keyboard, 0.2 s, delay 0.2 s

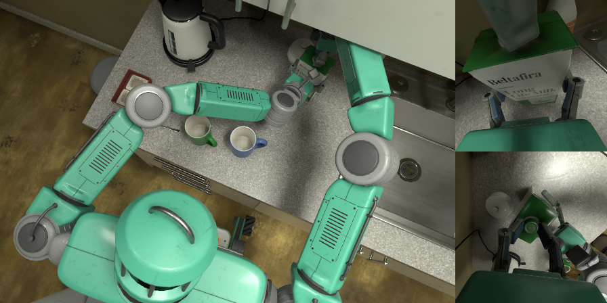R 253 835 476, 0 100 0, -23 0 -97, 27. L 251 923 473, 53 45 71, 80 1 -60, 89. Base. Camera 1043, 0 97 24, 100 0 0

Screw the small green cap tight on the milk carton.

R> e15 x26 L> x6
